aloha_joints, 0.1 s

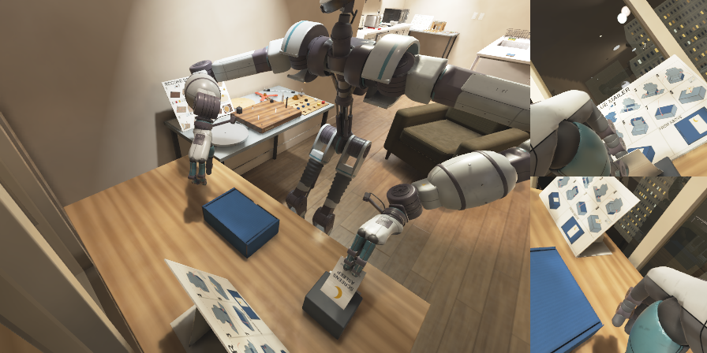R joints 82 56 -70 121 53 -63 35, 651 -140 172, 0 -1 -100, 86 51 -1, 40, tips 21 28 153, 30 88 155, 6 88 154. L joints 77 92 -96 130 -40 -47 121, 579 435 157, 64 2 -77, -77 -2 -64, 0, tips 22 -50 151, 30 -64 154, 5 -66 154. Torso joints 486. Base. Camera 1031 522 751, -58 -54 -62, -70 71 4
[1.345, 1.610, -1.683, 2.268, -0.698, -0.821, 2.107, 0.00, 0.022, -0.050, 0.151, 0.030, -0.064, 0.154, 0.005, -0.066, 0.154, 1.438, 0.969, -1.219, 2.104, 0.931, -1.100, 0.605, 0.34, 0.021, 0.028, 0.153, 0.030, 0.088, 0.155, 0.006, 0.088, 0.154, 0.486, 0.000, 0.000, 0.000]

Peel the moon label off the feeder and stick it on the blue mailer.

[1.365, 1.634, -1.642, 2.292, -0.627, -0.791, 2.056, 0.00, 0.024, -0.066, 0.146, 0.029, -0.051, 0.148, 0.006, -0.060, 0.151, 1.438, 0.969, -1.219, 2.104, 0.931, -1.100, 0.605, 0.34, 0.021, 0.028, 0.154, 0.030, 0.089, 0.154, 0.006, 0.089, 0.154, 0.486, 0.000, 0.000, 0.000]
